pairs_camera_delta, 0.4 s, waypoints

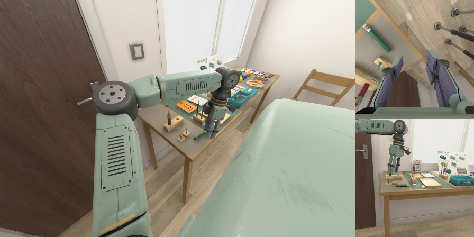R 142 60 568, -11 83 55, 11 56 -82, 47. Base. Camera 552, 0 -77 -63

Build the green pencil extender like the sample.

position x=+13 y=-14 z=+100 rotation rx=+1.4 ry=-21.1 rz=-10.4 grip=-5 | base forward=+0 left=+0 turn_left=+0.0
